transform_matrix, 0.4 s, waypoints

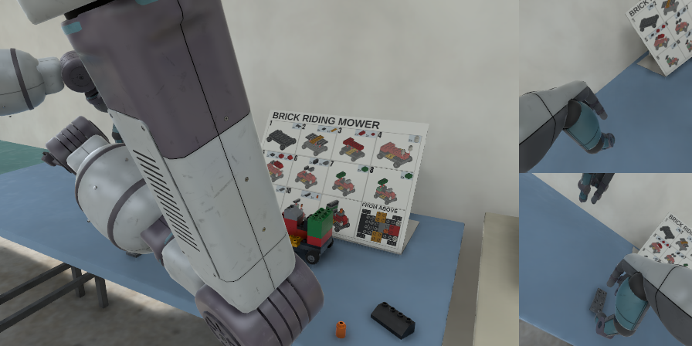R 379 206 54, 0 1 -100, 100 7 0, 41, tips 22 16 146, 22 100 147, 9 55 93. L 559 403 162, -1 1 -100, -100 10 1, 20, tips 21 -30 153, 23 -86 155, 9 -54 93. Base. Camera -119 -468 447, 79 53 -31, 56 -83 -1
right matrix: -0.073 0.997 -0.001 0.379 0.997 0.073 0.006 0.206 0.006 0.000 -1.000 0.054; gripper: 0.041; thumb: 0.022 0.016 0.146; index: 0.022 0.100 0.147; middle: 0.009 0.055 0.093
left matrix: -0.098 -0.995 -0.007 0.559 -0.995 0.098 0.008 0.403 -0.007 0.007 -1.000 0.162; gripper: 0.020; thumb: 0.021 -0.030 0.153; index: 0.023 -0.086 0.155; middle: 0.009 -0.054 0.093
base: 0.000 0.000 0.000

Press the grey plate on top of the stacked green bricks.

right matrix: -0.074 0.997 -0.001 0.385 0.997 0.074 0.005 0.206 0.006 0.000 -1.000 0.045
left middle: 0.008 -0.054 0.093
